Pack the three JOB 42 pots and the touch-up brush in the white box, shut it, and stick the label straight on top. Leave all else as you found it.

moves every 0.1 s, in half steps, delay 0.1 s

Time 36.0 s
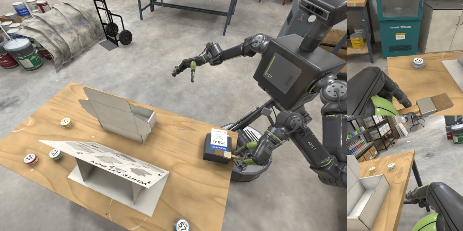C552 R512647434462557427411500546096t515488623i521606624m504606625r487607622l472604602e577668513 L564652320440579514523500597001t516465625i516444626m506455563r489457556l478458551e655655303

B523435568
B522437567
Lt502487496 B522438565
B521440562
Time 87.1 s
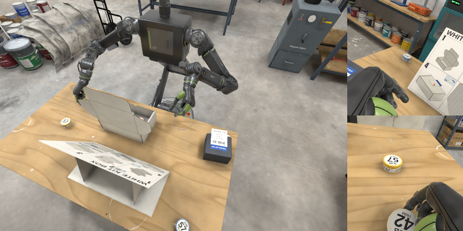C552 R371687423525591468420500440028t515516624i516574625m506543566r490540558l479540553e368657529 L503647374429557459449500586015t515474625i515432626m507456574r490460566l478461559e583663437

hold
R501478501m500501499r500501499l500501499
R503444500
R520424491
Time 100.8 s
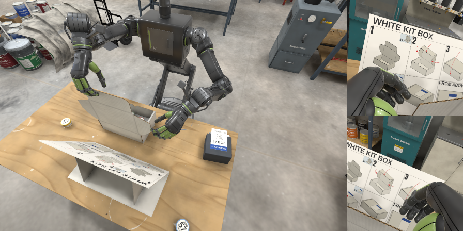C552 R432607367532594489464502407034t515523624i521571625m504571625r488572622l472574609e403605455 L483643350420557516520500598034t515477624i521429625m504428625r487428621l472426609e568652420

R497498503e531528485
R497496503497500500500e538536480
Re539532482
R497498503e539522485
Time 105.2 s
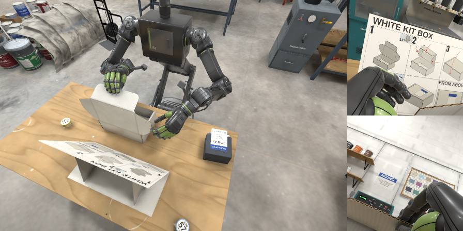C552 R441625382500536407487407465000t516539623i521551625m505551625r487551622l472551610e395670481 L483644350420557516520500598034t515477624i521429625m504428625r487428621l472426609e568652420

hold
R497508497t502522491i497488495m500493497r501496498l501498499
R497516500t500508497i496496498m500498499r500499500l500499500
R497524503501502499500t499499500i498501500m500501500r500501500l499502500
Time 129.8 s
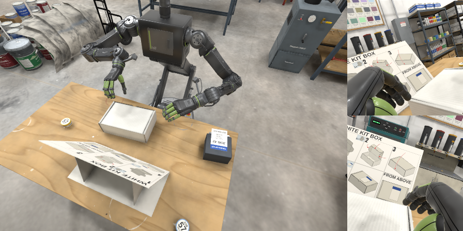C552 R427654408517581444451457424074t515502624i521591625m504591625r487592622l473593608e369646496 L500657378434575494561558554028t515475624i521432625m504432625r488432622l472429610e593661445

R444492516496522475500e482498546 L569512505483470498500t500496499i500503500m500502500
R443492517495524476500e482498546 L568512506483470498500t500498500i500501500
R444490519495524476500 L568510506482470499500t500494498i500503499m500502499
R444492519496524475500 L569512505483470501500t500501500i500499500m500500499
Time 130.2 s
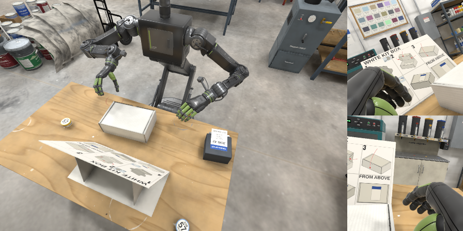C552 R416652411521576438434465434074t515502624i521591625m504591625r487592622l473593608e366646504 L513660378438573472550564559023t515472624i521434625m504434625r488433622l472431609e602658457

R444492519495522473500 L569514505484468499500m500499500
R443492517493522475500 L569514505483468498500t500503501m500499501
R444492516495522476500 L571514503483468498500
R444492516496524475500 L571514503484468499500
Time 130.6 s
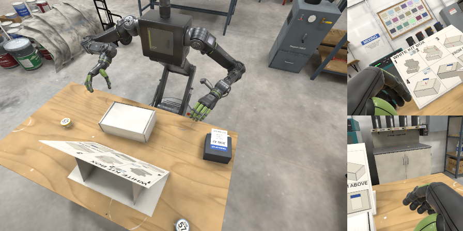C552 R404650415524568431418477448074t515502624i521591625m504591625r487592622l473593608e363645514 L530662378448568448536572559024t515473624i521433625m504433625r488433622l472431609e604663475

R445492517496524475500 L571516503484468499500
R445492517495522476500e490478540 L569516502483468498500
R447492516495522476500 L568514501483468498500
R449492513496520477500 L568514501483468498500
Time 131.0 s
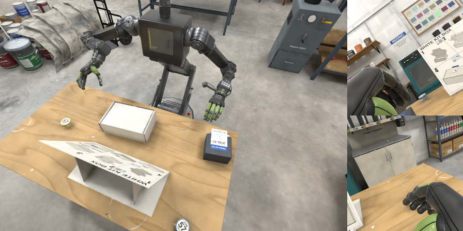C552 R392648418524561424407492464074t515502624i521591625m504591625r487592622l473593608e361641523 L546665377464561429522579557025t515473624i521433625m504433625r488433622l472431609e596673490

R468496508498512487500 L567516502484468499500
R489498503498504496500 L561514499484472499500
R500500500 L537508499490484499500
L513504498497494500500
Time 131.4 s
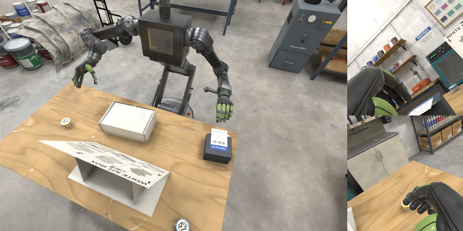C552 R386647420524557421404500471074t515502624i521591625m504591625r487592622l473593608e360639528 L560668377481552416511586551025t515473624i521433625m504433625r488433622l472431609e586681500

hold
hold
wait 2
L499498499
R500500497
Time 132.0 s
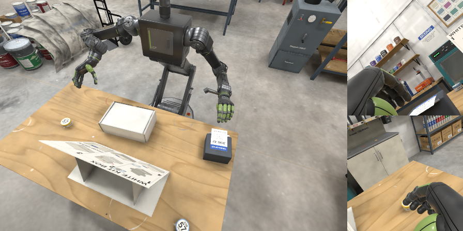C552 R387647420524557421404500471074t515502624i521591625m504591625r487592622l473593608e360639528 L561668377482551416510586550025t515473624i521433625m504433625r488433622l472431609e585682500

hold
hold
hold
L502512483
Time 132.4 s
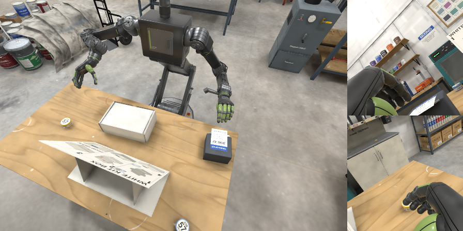C552 R387648419524557421404500471074t515502624i521591625m504591625r487592622l473593608e360639527 L561668377482551416510586550025t515473624i521433625m504433625r488433622l472431609e585682500

L502526466
L500526459
L499518460
L494508462
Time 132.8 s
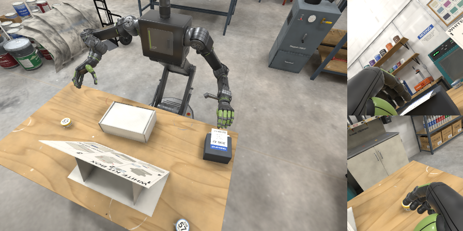C552 R387648419524557421404500471074t515502624i521591625m504591625r487592622l473593608e360639527 L561673370482551416510586550025t515473624i521433625m504433625r488433622l472431609e586682495

L493502466
L495498479
L498500493
hold
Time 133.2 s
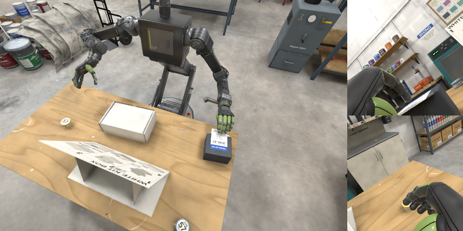C552 R386648419524557421404500471074t515502624i521591625m504591625r487592622l473593608e360639527 L560674364482551416510586550025t515473624i521433625m504433625r488433622l472431609e585684488

hold
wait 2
Rt500505500i500495500m500495500r500495500l500495501 Lt500495500i500504500m500505500r500506500l500506500
hold
Rt500505500i500495500m500495500r500495500l500495501 Li500505500m500506500r500506500l500506500
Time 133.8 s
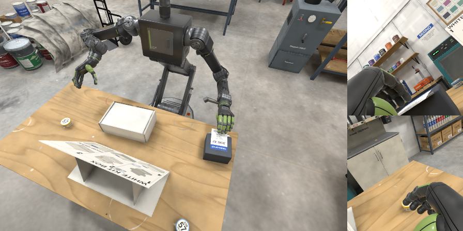C552 R386648419524557421404500471072t515504624i521590625m504590625r487591622l473591609e360639527 L560674364482551416510586550022t515472624i521434625m504435626r488435622l472433610e585684488

Rt500504500i500495500m500495500r500495500l499499499 Lt500496500i500505500m500506500r500506500l500506500
Rt500504500i500495500m500495500r500495500l499501499 Li500505500m500506500r500506500l500506500
Rt500504500i500495500m500495500r500495500l499503498 L500498500t500496500i500505500m500506500r500506500l501506500
Rt500504500i500495500m500495500r500495500 Lt500496500i500505500m500501499r500506500l501506500
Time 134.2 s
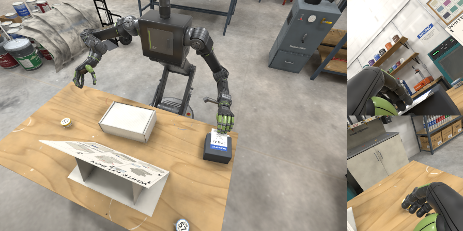C552 R386648419524557421404500471059t515510624i521583625m504583625r487584622l474582611e360639527 L560674364482551416510586550010t515466624i521441625m504442626r488443622l472441610e585684488

Rt500504500i500495500m500495500r500495500l499504498 Lt500496500i500505500m500500499
Rt500504500i500495500m500495500r500495500l499508498 Lt500496500i500505500r500501499
Rt500504500i500495500m500495500r500495500 Lt500495500i500500499
Rt499504500i500495500m500495500r500495500 Lt500497499i500503499m500501500r500502499l500501500
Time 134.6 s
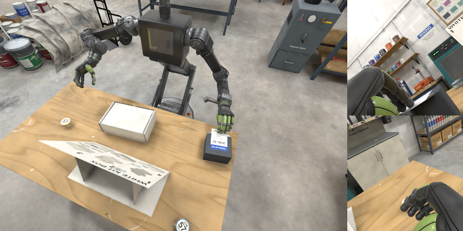C552 R386648420524557421404500471047t516514624i521577625m504577625r487577622l473584611e360639527 L560673364482551416510586550003t515463625i521445626m504443625r487447622l473447610e585684488

Rt499504500i500495500m500495500r500495500 Lt501493497i500506498m500502499
Rt500504500i500495500m500495500r500495500 Lt501489495i500510496m500504498r501503499
Rt500504500i500495500m500495500r500495500 Lr501503499
Rt500504500i500495500m500495500r500495500 Li499509497
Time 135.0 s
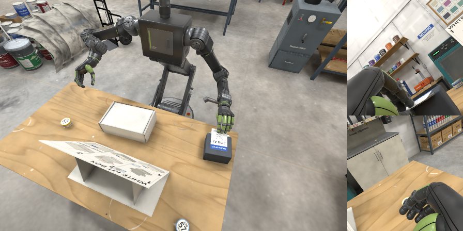C552 R386648420524557421404500471036t515519624i521570625m504570625r487571622l473590609e360639527 L560673364482551416510586550000t516460624i521445626m504444625r487447622l473448610e585684488

Rt500504500i500495500m500495500r500495500 Ll500501500
Rt500504500i500495500m500495500r500495500
Rt500504500i500494500m500495500r500495500
Rt500505500i500494500m500495500r500495500
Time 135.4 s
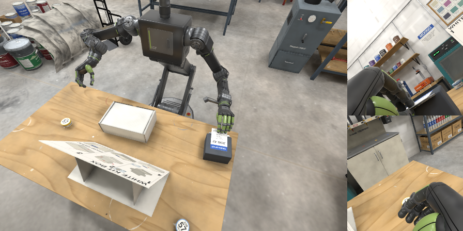C552 R386648420524557421404500471024t515525625i521563626m504563625r487564622l472590609e360639527 L560673364482551416510586550000t516460623i521446626m504445624r488447622l472449610e585684488

Rt500505500i500494500m500495500r500495500
Rt500505500m500496500r500495500
Rt500504500r500497500
Rt500505500
